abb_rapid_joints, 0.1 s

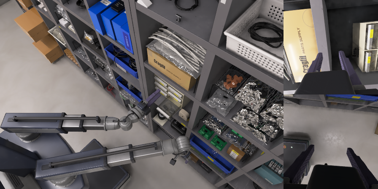R joints 37 100 117 0 -90 -37, 545 -540 938, 0 0 -100, 0 -100 0, 80. L joints -48 84 92 -90 -47 0, 671 -268 1176, 100 -3 0, 0 0 -100, 40. Torso joints 687. Camera 269 -669 2165, 30 41 -86, 69 -71 -10
T_ROB_R: MoveAbsJ [36.7,99.7,117.3,0.0,-90.0,-36.7], vmax, fine, tool0;
T_ROB_R: g_MoveTo 80.0;
T_ROB_L: MoveAbsJ [-48.3,84.0,92.1,-90.1,-46.8,0.0], vmax, fine, tool0;
T_ROB_L: g_MoveTo 39.5;
Set_torso [687.0];

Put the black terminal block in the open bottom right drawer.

T_ROB_L: MoveAbsJ [-48.2,84.7,92.8,-89.7,-47.2,1.5], vmax, fine, tool0;
